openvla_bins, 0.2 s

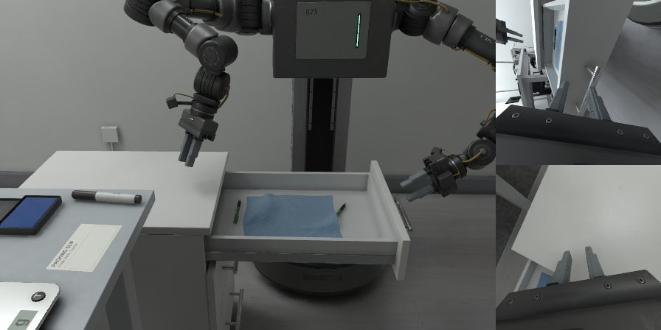R -159 -14 1202, -33 92 19, -57 -36 74, 27. L 441 72 1275, -87 47 10, 48 80 36, 36. Camera 708, -2 -90 -44

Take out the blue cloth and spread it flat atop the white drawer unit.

159 139 113 128 129 129 63 115 101 114 125 130 133 83
